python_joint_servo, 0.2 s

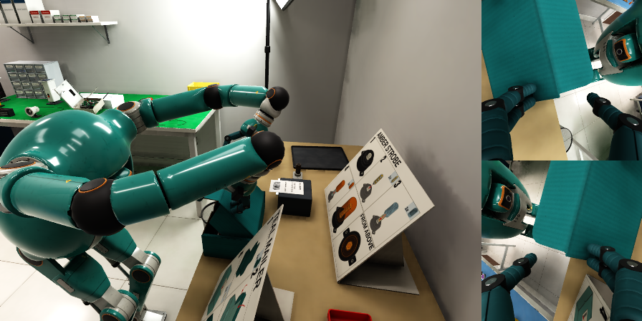R joints 122 52 -75 61 134 -111 33, 517 -117 195, -53 28 -80, 84 32 -44, 75, tips 0 -47 145, 12 46 147, -12 46 146. L joints 122 52 -74 64 -45 108 -142, 514 102 193, -52 -31 -80, -85 27 45, 77, tips 0 47 145, 12 -46 146, -12 -48 146. Torso joints 367. Base. Camera 691 -655 615, -18 86 -48, 98 19 -2
right.servo_j([2.132, 0.902, -1.311, 1.071, 2.339, -1.945, 0.574])
right.gripper.move(0.075)
right.move_thumb(0.000, -0.047, 0.145)
right.move_index(0.012, 0.046, 0.147)
right.move_middle(-0.012, 0.046, 0.146)
left.servo_j([2.124, 0.907, -1.298, 1.118, -0.793, 1.888, -2.486])
left.gripper.move(0.077)
left.move_thumb(0.000, 0.047, 0.145)
left.move_index(0.012, -0.046, 0.146)
left.move_middle(-0.012, -0.048, 0.146)
torso.move(0.367)
base.move(0.000, 0.000, 0.000)

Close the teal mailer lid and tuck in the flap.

right.servo_j([2.130, 0.925, -1.304, 1.113, 2.392, -1.893, 0.734])
right.gripper.move(0.078)
right.move_thumb(0.000, -0.048, 0.145)
right.move_index(0.012, 0.047, 0.147)
right.move_middle(-0.012, 0.047, 0.146)
left.servo_j([2.119, 0.930, -1.291, 1.161, -0.743, 1.828, -2.332])
left.gripper.move(0.078)
left.move_thumb(0.000, 0.049, 0.145)
left.move_index(0.012, -0.047, 0.146)
left.move_middle(-0.012, -0.047, 0.146)
